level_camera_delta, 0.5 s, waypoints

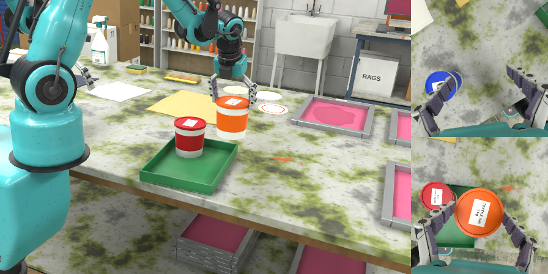R 106 422 1227, 15 93 32, 91 0 -42, 104. L -403 458 1436, 26 93 25, 71 -1 -71, 116. Camera 634, 2 40 91, 100 -5 0

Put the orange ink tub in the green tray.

R424479469500486501490 L363527552499467502500
